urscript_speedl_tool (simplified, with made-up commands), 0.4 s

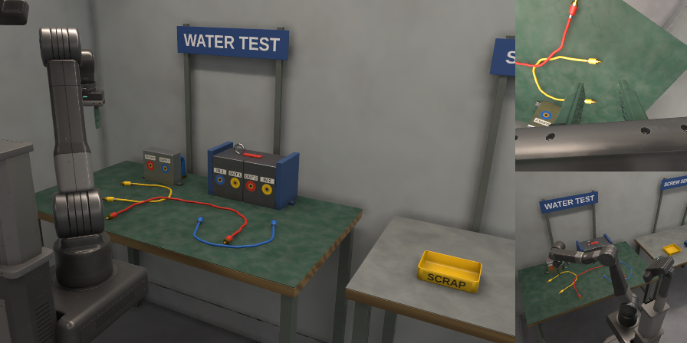R -584 389 1652, -1 100 7, -99 0 -10, 41. Base. Camera 712, 1 32 95, 100 -2 0

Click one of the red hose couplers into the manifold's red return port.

speedl(in_tool([0.027, -0.038, 0.100, -0.13, -0.16, -1.17]), a=5)
rq_move(166)
set_base([0.000, 0.000, 0.000])
